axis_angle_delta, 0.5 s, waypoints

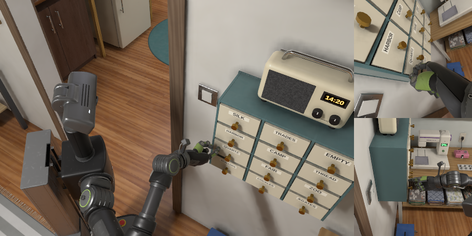R 477 -50 1215, 44 89 -14, 70 -43 -57, 0, tips 33 71 87, 31 105 107, 6 47 62, -12 43 57, -27 42 53. Camera 231 -681 2103, 15 65 -75, 98 -22 0

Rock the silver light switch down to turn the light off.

position: -4.9 3.5 2.1; rotation: -0.51 -0.81 0.30 5.7; thumb: 0.1 0.1 0.0; index: 0.0 -0.1 0.0; middle: 0.0 0.0 0.0; ring: 0.0 0.0 0.1; little: 0.0 0.0 0.0
